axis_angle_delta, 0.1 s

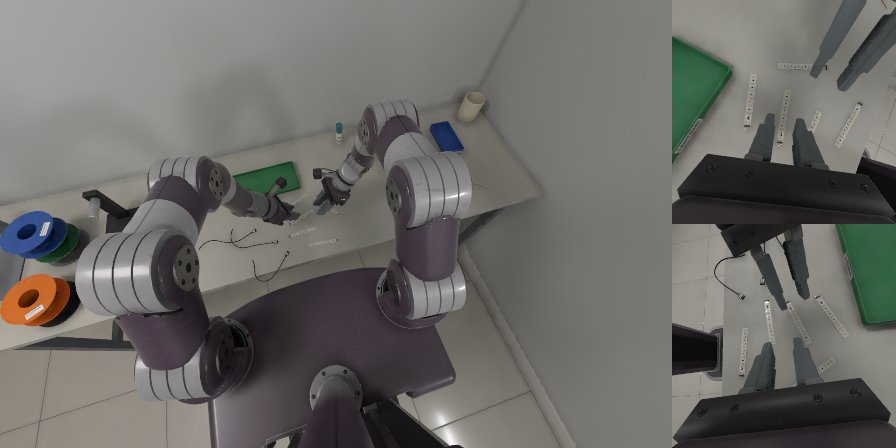R 438 -95 82, -5 59 -81, 100 6 -2, 28. L 456 -4 64, 18 -52 -84, -94 -34 0, 28. Camera 3 -19 849, 42 -13 -90, -29 -96 0

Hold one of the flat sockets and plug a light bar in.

right position: 0.0 0.0 0.0
left position: -0.1 -0.4 -1.9; gripper: 2.4
